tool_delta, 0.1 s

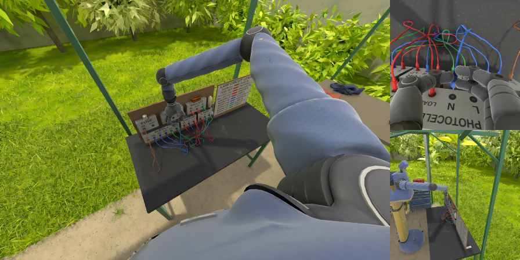R -134 684 662, 6 100 6, -86 8 -51, 2, tips 0 -14 159, 15 9 160, -15 11 161. Base. Head -23 49. Camera 912, 0 76 65, 100 0 0

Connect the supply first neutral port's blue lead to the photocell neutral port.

R491501508500499500498t500518488i500487491m500483490 B500500500
